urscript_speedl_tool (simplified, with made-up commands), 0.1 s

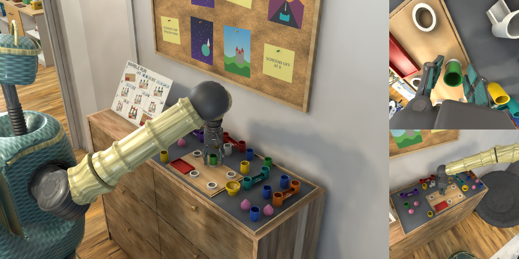R 57 973 1449, 0 100 -1, 100 0 -6, 55. Base. Camera 1026, -1 49 87, 100 3 0

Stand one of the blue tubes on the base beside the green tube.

speedl(in_tool([-0.002, 0.001, -0.072, 0.00, 0.00, 0.00]), a=5)
rq_move(129)
set_base([0.000, 0.000, 0.00])
